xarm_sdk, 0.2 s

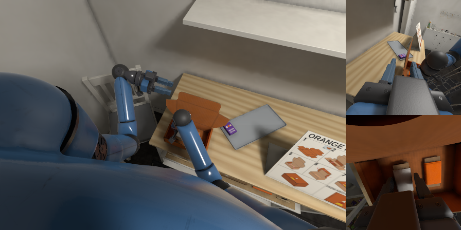R 390 92 37, 14 0 -99, 0 -100 0, 57. L 474 196 274, 19 -95 -24, -98 -20 2, 40. Base. Camera 91 25 767, 45 18 -87, 37 -93 0
right.set_servo_cartesian([389.9, 92.1, 36.7, -180.0, -8.2, 0.2])
right.set_gripper_position(511)
left.set_servo_cartesian([474.1, 196.4, 274.3, 175.4, -75.9, -74.1])
left.set_gripper_position(366)
base.move(0.0, 0.0, 0.0)

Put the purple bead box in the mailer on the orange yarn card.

right.set_servo_cartesian([389.3, 90.7, 72.6, -178.9, -9.4, 0.1])
right.set_gripper_position(638)
left.set_servo_cartesian([474.2, 196.5, 274.2, 175.4, -75.9, -74.1])
